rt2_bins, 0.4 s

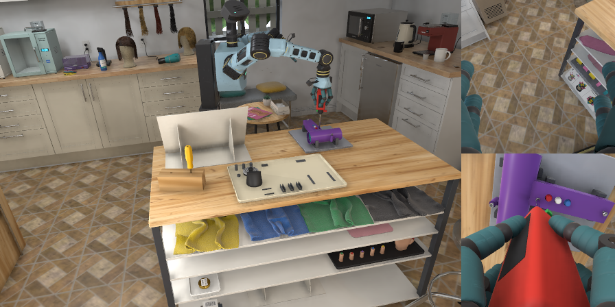R 509 -374 219, 0 1 -100, -50 87 0, 18, tips 18 -18 130, 19 17 129, -19 18 130, -19 -17 130. L 463 277 315, 75 -25 -61, -32 -95 0, 112, tips 19 66 131, 19 -66 131, -19 -66 131, -19 66 131. Base. Camera 222 -2000 793, -10 88 -46, 99 8 -6

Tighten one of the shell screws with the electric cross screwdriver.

0 128 128 127 128 128 128 247 128 128 128 128 128 128 128 128 128 128 128 128 128 128 128 128 128 128 0 128 128 128 128 128 128 128 128 128 128 128 128 128 128 128
